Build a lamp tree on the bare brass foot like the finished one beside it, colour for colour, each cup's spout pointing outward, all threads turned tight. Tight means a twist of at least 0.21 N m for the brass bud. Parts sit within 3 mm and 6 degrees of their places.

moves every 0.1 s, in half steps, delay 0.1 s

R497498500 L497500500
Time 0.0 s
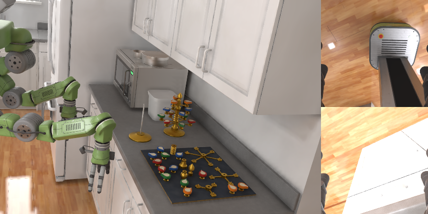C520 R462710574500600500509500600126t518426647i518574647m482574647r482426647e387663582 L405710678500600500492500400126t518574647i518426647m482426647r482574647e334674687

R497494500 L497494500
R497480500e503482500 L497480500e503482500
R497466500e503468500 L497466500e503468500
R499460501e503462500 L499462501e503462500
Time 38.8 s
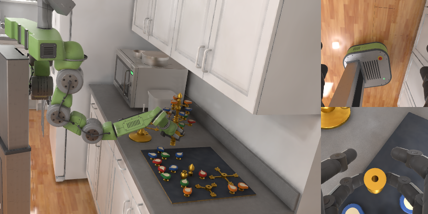C520 R543697684546562564581500442042t518471646i518529646m482520645r482481645e443681629 L329717786500600500592500539126t518574647i518426647m482426647r482574647e356672716

R436414560499504501500
R430416566499504501500
R427418569499504501500
R427420571
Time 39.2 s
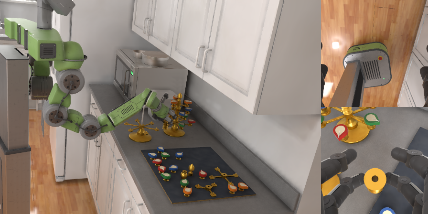C520 R528678699548563561579499439042t518471646i518529646m482520645r482481645e438677634 L329718786500600500592500539126t518574647i518426647m482426647r482574647e356672716

R426422573500504500500
R424422571499504501500
R429426567
R434434562500502500500e500474537 Le500498500
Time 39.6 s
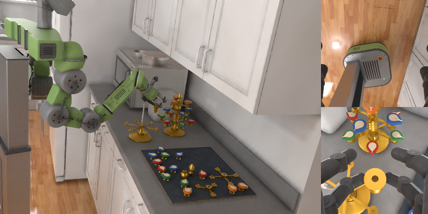C520 R513662715549564559578499437042t518471646i518529646m482520645r482481645e436671640 L329718786500600500592500539126t518574647i518426647m482426647r482574647e356672716

R447456549500504500500
R461478532
R479492515
hold
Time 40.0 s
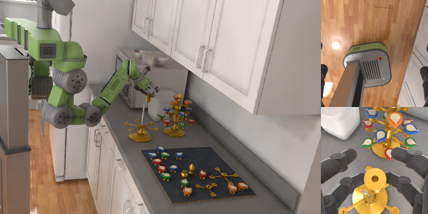C520 R505656723550564558576499436042t518471646i518529646m482520645r482481645e435668644 L329718786500600500592500539126t518574647i518426647m482426647r482574647e356672716

hold
hold
hold
hold
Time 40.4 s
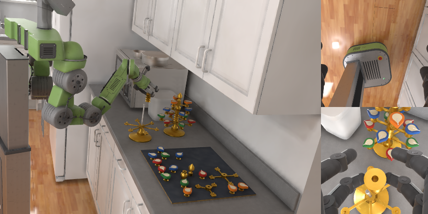C520 R505656723550564559577499436042t518471646i518529646m482520645r482481645e435668644 L329718786500600500592500539126t518574647i518426647m482426647r482574647e356672716

hold
R499500496
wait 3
R487504498503500500500
R476510501504500499500
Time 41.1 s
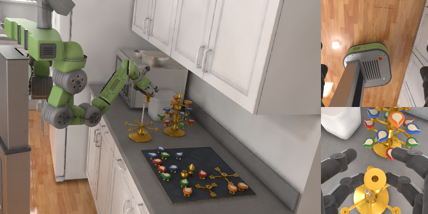C520 R505656723550564559577499436042t518471646i518529646m482520645r482481645e434669644 L329718786500600500592500539126t518574647i518426647m482426647r482574647e356672716

R476518501504500499500
R483524500504500499500
R490524498
R497518497
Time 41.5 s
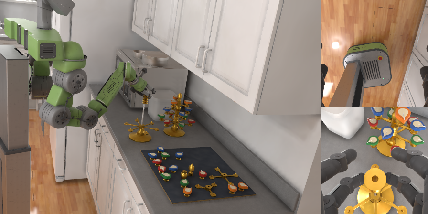C520 R500661724551561561577500436042t518471646i518529646m482520645r482481645e431673641 L329718786500600500592500539126t518574647i518426647m482426647r482574647e356672716

R499514496
hold
hold
hold
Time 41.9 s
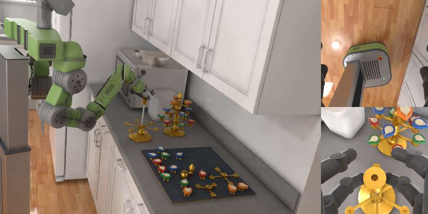C520 R500662723551561561577500436042t518471646i518529646m482519644r482481645e430673640 L329718786500600500592500539126t518574647i518426647m482426647r482574647e356672716

R501490499
R500474503
R496474516500500503500
R493488524
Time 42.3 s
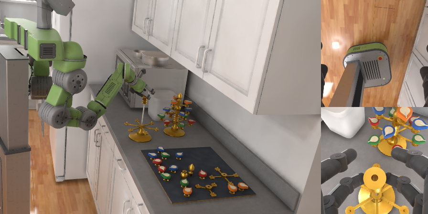C520 R500659724550562561577501436042t518471646i518529646m482519645r482481645e432671643 L329718786500600500592500539126t518574647i518426647m482426647r482574647e356672716

R494494517
hold
hold
R499498496
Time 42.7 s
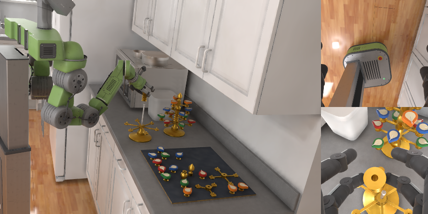C520 R499658728550562560577501436042t518471646i518529646m482519645r482481645e432670644 L329718786500600500592500539126t518574647i518426647m482426647r482574647e356672716

R500498494
R502502484501500501500
R503506475
R503514475501500501500
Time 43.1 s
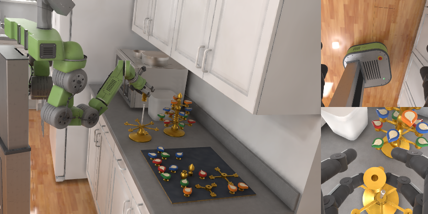C520 R500659726549562561577502436042t518471646i518529646m482519645r482481645e432671643 L329718786500600500592500539126t518574647i518426647m482426647r482574647e356672716

R503518480501502501500
R502520487
R500518494
hold
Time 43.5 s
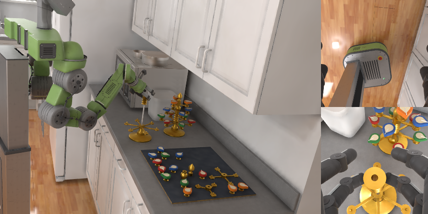C520 R500663723549562561576503435042t518471646i518529646m482519645r482481645e430673640 L329718786500600500592500539126t518574647i518426647m482426647r482574647e356672716

R500504497
hold
hold
hold
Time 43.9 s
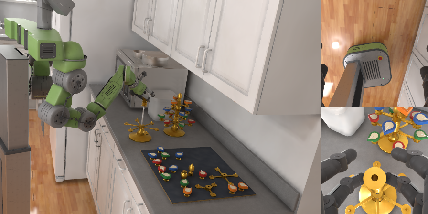C520 R501664723549562561576503435042t518471646i518529646m482519645r482481645e430673640 L329718786500600500592500539126t518574647i518426647m482426647r482574647e356672716

hold
R497518497
R497542497
R499560499
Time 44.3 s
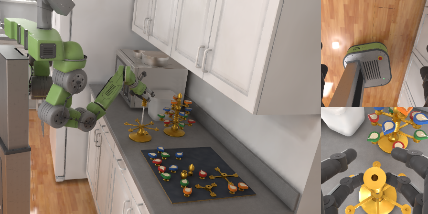C520 R500667723550562561576503435042t518471646i518529646m482519645r482481645e429675638 L329718786500600500592500539126t518574647i518426647m482426647r482574647e356672716

R500566497
R499572496
R499572496
R499568499
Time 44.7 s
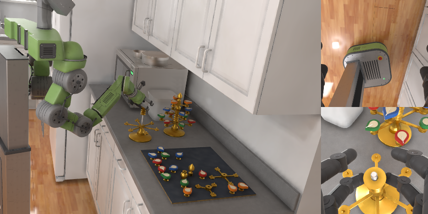C520 R501679723550562561576503435042t518471646i518529646m482519645r482481645e426679635 L329718786500600500592500539126t518574647i518426647m482426647r482574647e356672716

R499560499
R497546497
R499532496
R500516497
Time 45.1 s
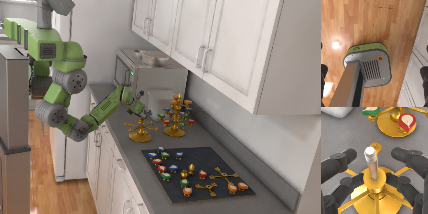C520 R500693723550562561576503435042t518471646i518529646m482519645r482481645e423684631 L329718786500600500592500539126t518574647i518426647m482426647r482574647e356672716

hold
hold
hold
Rm500506500r500495500
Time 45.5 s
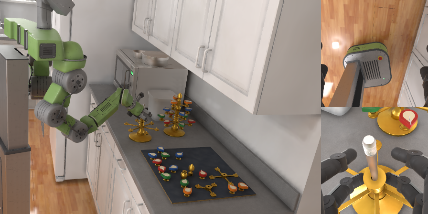C520 R500694723550562561576503435042t518471646i518529646m482519644r482481645e422684631 L329718786500600500592500539126t518574647i518426647m482426647r482574647e356672716

Rm500511499r500490499
hold
Rm500512500r500489499
Rm500506502r500493501
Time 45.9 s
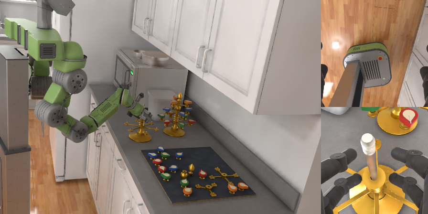C520 R501694723549562561576503435042t518471646i518529646m482530644r482472644e422684631 L329718786500600500592500539126t518574647i518426647m482426647r482574647e356672716

Rm500502502r500497502
Rm500499502
Rm500498501r500501502
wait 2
R490478487t500498500i500502500r500501500
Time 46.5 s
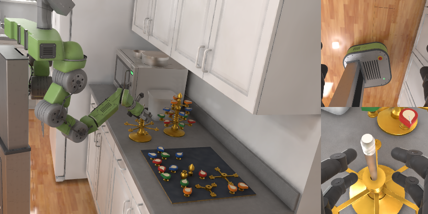C520 R500694723550562561576503435042t518471646i518529646m482532646r482468647e422684631 L329718786500600500592500539126t518574647i518426647m482426647r482574647e356672716

R480460474499496501500
R478454460494484506500
R485464448487468510500e510480499
R506490441479448510500e537478515
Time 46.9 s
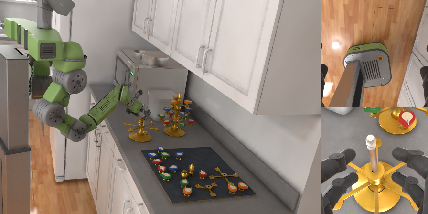C520 R497687717543565562581503441046t518469646i518531646m482531646r482469647e422681630 L329718786500600500592500539126t518574647i518426647m482426647r482574647e356672716

R532516435473430510500 Le499508501
R555536421474422508500
R569542407477418505500
R572542399480420500500
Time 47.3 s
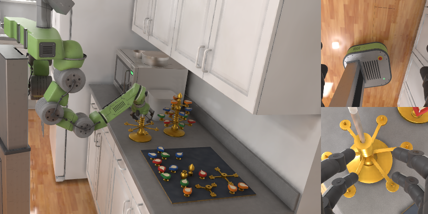C520 R501690705513576563598501479046t518469646i518531646m482531646r482469647e433676633 L329718786500600500592500539126t518574647i518426647m482426647r482574647e356673716

R570540398483420497500
R569542399483418494500
R569542402483414491500e613432507 Le500502500
R566538410487408490500
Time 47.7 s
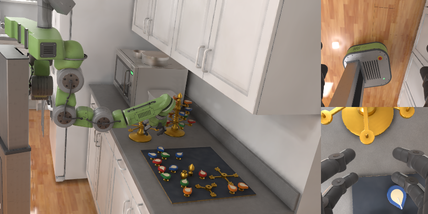C520 R517700682476585548590500543046t518469646i518531646m482531646r482469647e462662634 L329717786500600500592500539126t518574647i518426647m482426647r482574647e356673716

R559534420490406493500
R546530438496414499500
R532522458499430501500
R514512478500460500500
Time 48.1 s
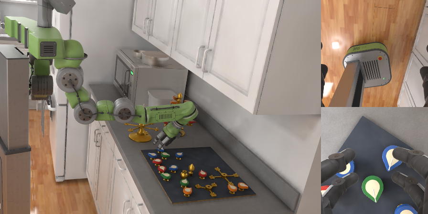C520 R527707667458587526552500585046t518469646i518531646m482531646r482469647e478652636 L329717786500600500592500539126t518574647i518426647m482426647r482574647e356673716

R501504493499486499500
hold
hold
hold
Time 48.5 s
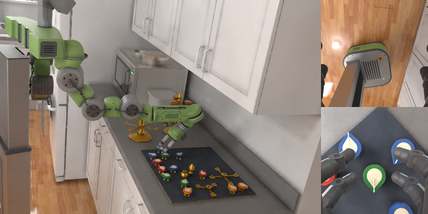C520 R529708664453587518536500593046t518469646i518531646m482531646r482469647e483649638 L329717786500600500592500539126t518574647i518426647m482426647r482574647e356673716

R499500499500500500500
R499508499500502500500
R500522497500508500500
R499530499501510499500e497526494
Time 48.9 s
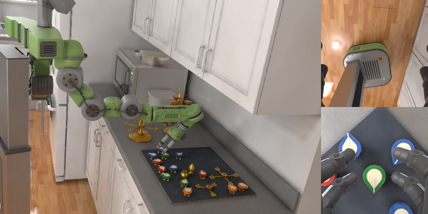C520 R529709664453587518536500593046t518469646i518531646m482531646r482469647e483650637 L329718786500600500592500539126t518574647i518426647m482426647r482574647e356673716

R499532499e499522496
R497524497
hold
hold
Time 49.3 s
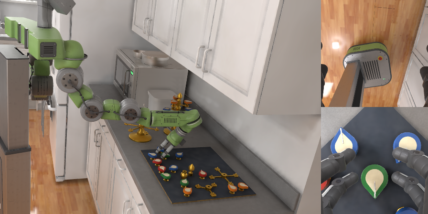C520 R530716664454587520540500591046t518469646i518531646m482531646r482469647e482655637 L329717786500600500592500539126t518574647i518426647m482426647r482574647e356673716

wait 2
R497498500
R496498501
hold
R497498500
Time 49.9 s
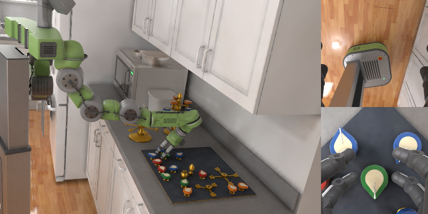C520 R529715664455587520540500591046t518469646i518531646m482531646r482469647e482655637 L329717786500600500592500539126t518574647i518426647m482426647r482574647e356673716

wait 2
Rm500491501r500509501
Rm500482495r500518495
Rm500482495r500518495
Rm500483494r500518494
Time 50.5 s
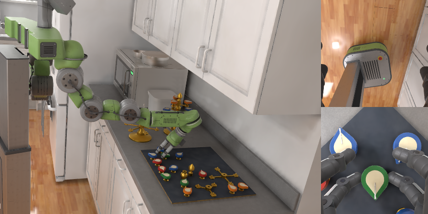C520 R529715664455587520540500591046t518469646i518531646m482524646r482476646e482655637 L329717786500600500592500539126t518574647i518426647m482426647r482574647e356673716

Rm500483494r500517494
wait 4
R497472500500502500500
R493448507500508500500
R476440527500532500500
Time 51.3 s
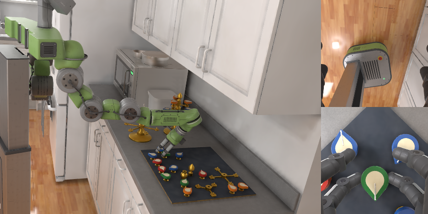C520 R529710665455587521543500590046t518469646i518531646m482524645r482476646e481651637 L329717786500600500592500539126t518574647i518426647m482426647r482574647e356673716

R453450549500556500500
R436458557500572500500
R426460559501576501500e387530487
R423458556501582501500
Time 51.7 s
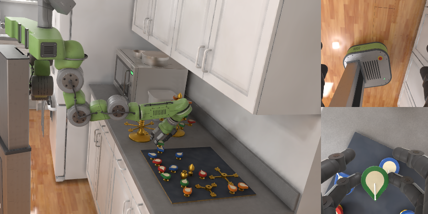C520 R518701676470587539579499562046t518469646i518531646m482524645r482476646e462653635 L329717786500600500592500539126t518574647i518426647m482426647r482574647e356673716

R426454556501588501500
R429454561503584503500
R428468578503564503500
R431484590503548503500
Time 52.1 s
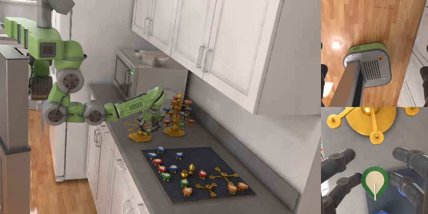C520 R504693690496587549600499510046t518469646i518531646m482524645r482476646e439662633 L329717786500600500592500539126t518574647i518426647m482426647r482574647e356673716

R438488586501544501500
R443488567501554501500
R444488540501576501500
R447496518503588500500
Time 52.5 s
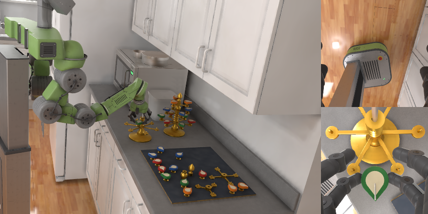C520 R492691705516587546595500468046t518469646i518531646m482524645r482476646e427667632 L329718786500600500592500539126t518574647i518426647m482426647r482574647e356673716

R459510509503572500500
R473522510503546500500
R489518508500522500500
R499508501500506500500
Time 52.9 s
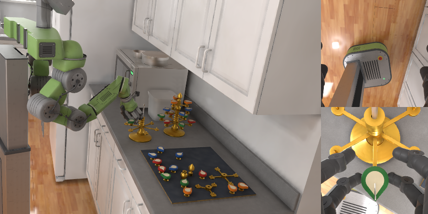C520 R486693707533586538576500436046t518469646i518531646m482524645r482476646e421669629 L329718786500600500592500539126t518574647i518426647m482426647r482574647e356673716

hold
R500500497
hold
hold
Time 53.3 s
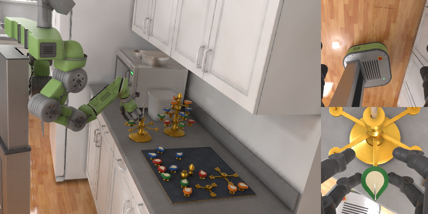C520 R487694708532586538577500436046t518469646i518531646m482524645r482476646e420669629 L329718786500600500592500539126t518574647i518426647m482426647r482574647e356673716

R499500496
Re517554523
Re518554524
Re518554524
Re518554524
